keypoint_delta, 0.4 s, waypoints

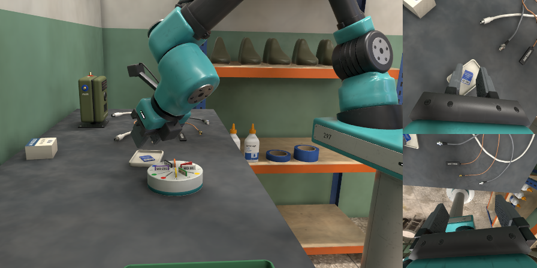R -23 -32 957, 0 100 0, -35 0 94, 94. L -110 192 691, -48 71 51, 73 0 69, 30. Camera 1046, 1 26 97, 100 -2 0

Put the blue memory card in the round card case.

L496530497508500505505500509
